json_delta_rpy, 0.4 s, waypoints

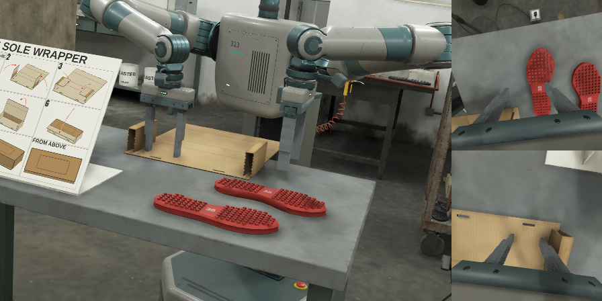R 553 45 835, 0 0 -100, 28 -96 0, 70. L 553 410 907, 0 0 -100, 96 28 0, 95. Base. Camera 1703 1008 1278, -80 -53 -27, -58 81 12

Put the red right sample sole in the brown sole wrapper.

{"right": {"position": {"x": -23.2, "y": 15.4, "z": -6.9}, "rotation": {"roll": -0.1, "pitch": 0.4, "yaw": 2.0}, "grip": 0.55}, "left": {"position": {"x": 0.3, "y": -0.3, "z": 0.0}}, "base": {"forward": 18.8, "left": 2.5, "turn_left": -1.8}}
